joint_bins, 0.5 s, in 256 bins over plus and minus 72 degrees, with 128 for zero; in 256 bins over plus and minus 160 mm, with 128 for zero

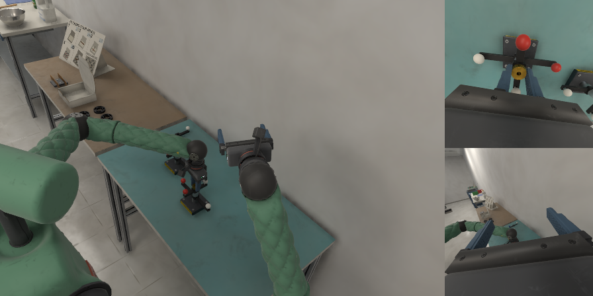R joints 54 26 -14 135 -119 74 13, 637 -74 1547, 60 80 -7, 80 -59 11, 110. L joints 70 49 -81 106 -105 87 -134, 750 229 1005, 0 0 -100, 19 98 0, 28. Torso joints 829. Base. Camera 34 -546 2125, 57 51 -64, 71 -70 7

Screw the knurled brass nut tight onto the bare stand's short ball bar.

128 128 128 128 128 128 128 255 127 128 129 128 128 128 137 90 128 128 128 128
